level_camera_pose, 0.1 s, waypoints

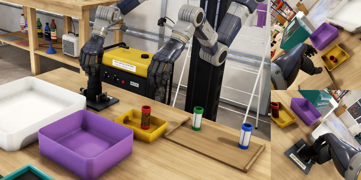R -143 488 1285, 1 100 0, -39 0 -92, 41, tips 15 20 124, 22 75 126, 4 77 126, -13 69 121, -27 71 109. L 106 422 1051, -1 100 1, 70 0 72, 56, tips 15 -11 125, 21 -83 126, 3 -82 126, -13 -83 122, -27 -84 109. Base. Camera 1429, 2 41 91, 100 -5 0
R464622571501600500461500408041t500500500i500500500m500500500r500500500l500500500 L526605513499600501570500572056t500500500i500500500m500500500r500500500l500500500 B500500500

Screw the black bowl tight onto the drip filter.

R464622571500600500425500434026t502527492i499483496m500489497 L526605513499600500570500571057t500501500i501500500
